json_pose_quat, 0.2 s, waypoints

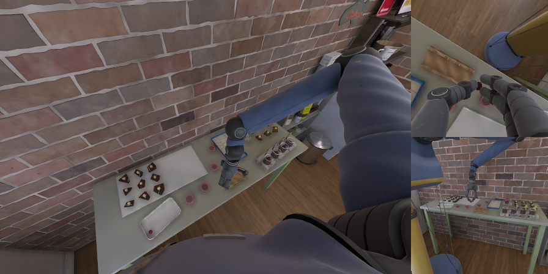R 429 -198 131, -11 5 -99, -72 68 11, 3, tips 0 -15 177, 15 10 178, -15 11 178. Base. Camera 133 -22 881, 64 -12 -76, -19 -98 0
{"arm": {"position": [0.429, -0.198, 0.131], "rotation": [0.040, 0.397, -0.916, -0.042], "gripper": 0.003, "thumb": [0.000, -0.015, 0.177], "index": [0.015, 0.010, 0.178], "middle": [-0.015, 0.011, 0.178]}, "base": [0.000, 0.000, 0.000]}

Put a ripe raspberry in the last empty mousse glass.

{"arm": {"position": [0.447, -0.252, 0.130], "rotation": [0.041, 0.397, -0.916, -0.049], "gripper": 0.000, "thumb": [0.000, -0.013, 0.176], "middle": [-0.015, 0.008, 0.177]}}
